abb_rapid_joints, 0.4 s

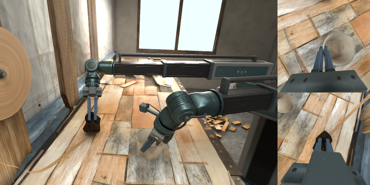R joints 39 207 215 36 -92 -100, 770 -575 76, 34 48 -81, 87 -49 7, 14. L joints -27 186 168 27 -76 -44, 723 -295 63, 1 -49 -87, -93 -33 18, 5. Torso joints 562. Camera 1085 32 467, -65 -66 -37, -72 69 4
T_ROB_R: MoveAbsJ [39.0,206.8,215.3,35.7,-92.2,-99.9], vmax, fine, tool0;
T_ROB_R: g_MoveTo 13.9;
T_ROB_L: MoveAbsJ [-27.3,185.8,168.2,26.7,-76.5,-43.6], vmax, fine, tool0;
T_ROB_L: g_MoveTo 5.1;
Set_torso [562.0];

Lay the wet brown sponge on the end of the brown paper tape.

T_ROB_R: MoveAbsJ [36.0,202.1,210.5,23.6,-87.8,-97.5], vmax, fine, tool0;
T_ROB_R: g_MoveTo 10.9;
T_ROB_L: MoveAbsJ [-27.4,185.7,168.1,26.2,-76.2,-43.6], vmax, fine, tool0;
T_ROB_L: g_MoveTo 0.0;
